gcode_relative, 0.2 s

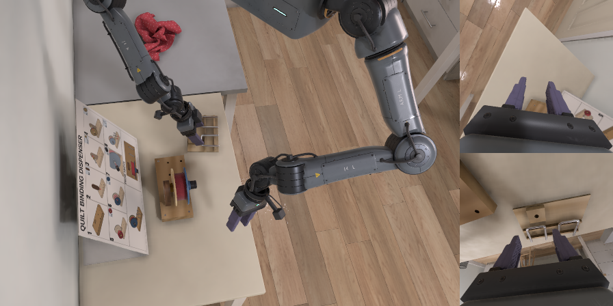R 233 -59 64, -28 32 -91, -74 -67 0, 64. L 428 260 153, 42 1 -91, 87 -30 40, 42. Base. Camera 836 432 1299, -43 -25 -87, -63 77 9

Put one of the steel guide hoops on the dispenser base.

T1 G91 G1 X-2.8 Y3.6 Z-7.1 A-0.5 B0.1 C0.0 S64.0
